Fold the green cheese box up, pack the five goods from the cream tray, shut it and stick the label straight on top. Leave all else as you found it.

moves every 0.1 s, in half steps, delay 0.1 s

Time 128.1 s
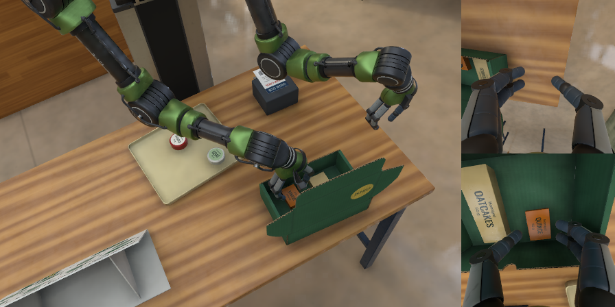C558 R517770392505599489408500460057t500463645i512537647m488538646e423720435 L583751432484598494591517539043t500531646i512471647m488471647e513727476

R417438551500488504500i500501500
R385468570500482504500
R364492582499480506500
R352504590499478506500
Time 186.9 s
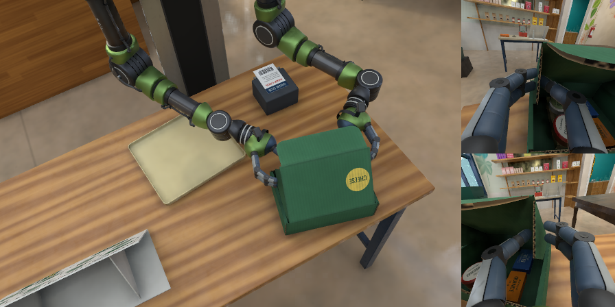C558 R508748388541503409409500459017t500482645i512517647m488517647e400730482 L565748400513509401401500487000t500506644i512492646m488491644e510729512

Rt500505500i500495500m500495500
R498494499t500505500i500495500m500495500
Rt500505500i500495500m500495500
R500496500t500505500i500495500m500495500
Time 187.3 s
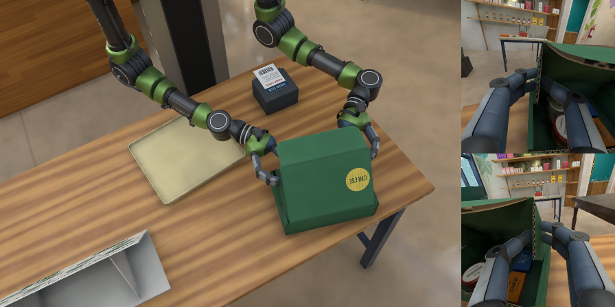C558 R508747388541503409409500459005t500489646i512511647m488511647e400730482 L565748400513509401401500487000t500506644i512492646m488491644e510729512

Rt500505500i500494500m500499500
Rt500507496i500494497m500494497
Rt500514492i500488494m500487494
R499498502t500520488i500483491m500482491
Rt500519489 Lt500483491i500519490m500510495
Rt500519489i500483492
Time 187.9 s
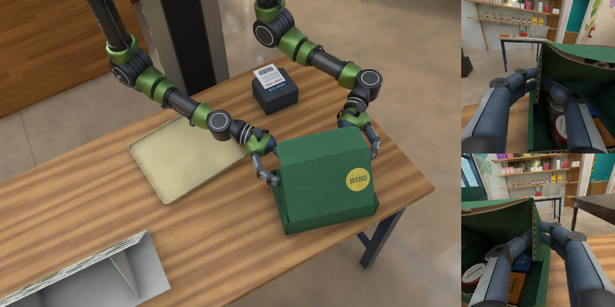C558 R508747387541503409409500459000t500493644i512508646m488508646e400730482 L565748400513509401401500487000t500506644i512492646m488491644e510729512

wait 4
R501498503 L497500501
R503498503 L495500502500504500500
R505500504 L492500503500508500500
R506502507500498500500 L489504506498510499500
R505506509500494500500 L486508511
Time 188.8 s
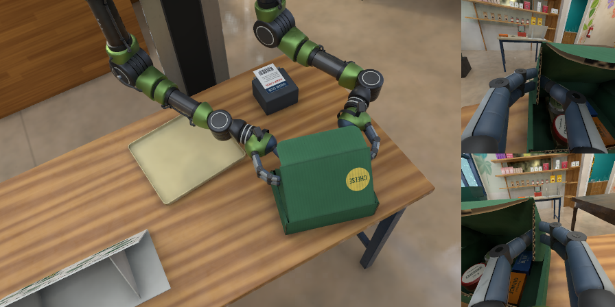C558 R508747388541503409409500459000t500493644i512508646m488508646e400730482 L565748400511509401401500489000t500506644i512492646m488491644e511729512

R504510511500490500500 L484512521
R501516512498488499500 L483516530498500499500
R498520514498490499500 L480520535496496498500t500485492i500522489
R498522514498490499500 L480524535496492498500
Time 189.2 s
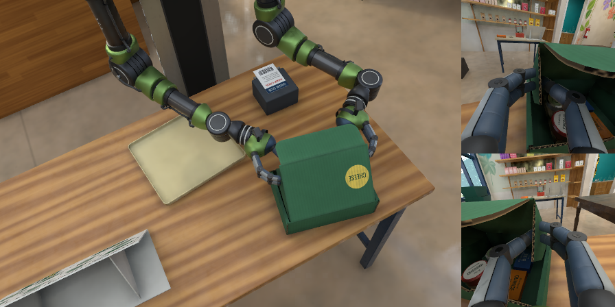C558 R508749389544503410410499456000t500493644i512508646m488508646e400730482 L564750403510507401400500490000t500506644i512490646m488491644e510729513

R499518513 L484520526
hold
L491506505500500500500
R504502502
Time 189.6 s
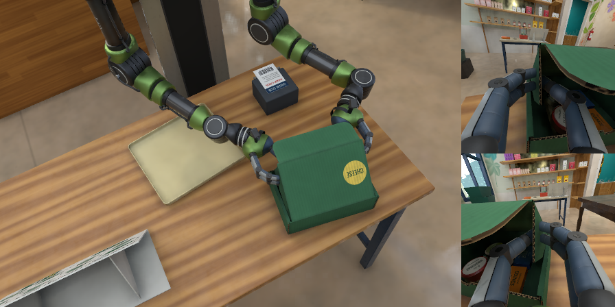C558 R507751390547502412412499453000t500493644i512508646m488508646e399730482 L562752407513505401401500487000t500506644i512491646m488491644e506730516

hold
hold
R502508505 L492510509500500500500
R500516511 L489518519498498499500
R497526512500498500500 L487526525496494498500
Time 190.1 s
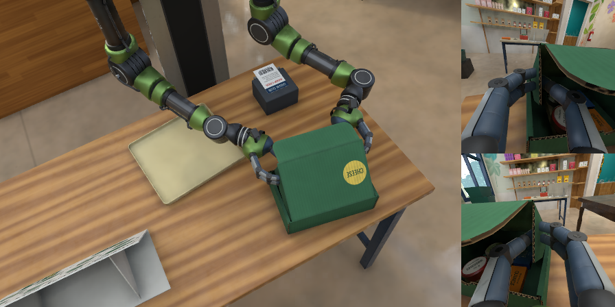C558 R507752391547502412412499453000t500493644i512508646m488508646e399730482 L562753407514504401401500486000t500506644i512491646m488491644e506730516

R497528512499498497500 L484530526496490498500
R496530509 L486532522495486498500
R498528505498502499500 L488530519496486498500
R498522504 L490524513498490499500
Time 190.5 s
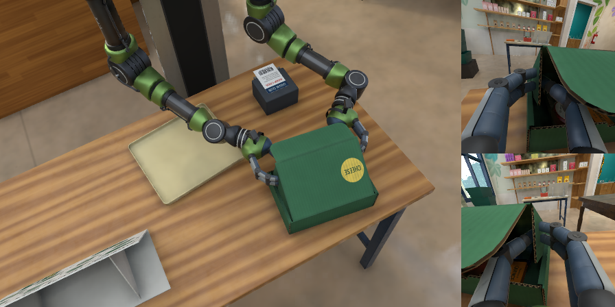C558 R506756392548500412412500452000t500493644i512508646m488508646e399730483 L561757411519501402402500481000t500506645i512491646m488491644e503730519

L492514508500494500500t500484491i500520491m500511495
hold
hold
hold
